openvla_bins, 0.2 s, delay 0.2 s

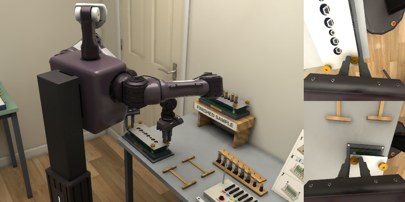R 77 198 1602, -1 91 42, -71 29 -64, 22. L -124 136 1735, 0 91 42, -95 13 -30, 22. Base. Camera 1741, 1 -91 -42

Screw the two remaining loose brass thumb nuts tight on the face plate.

128 128 128 128 128 128 26 128 128 128 128 128 128 26 128 128 128
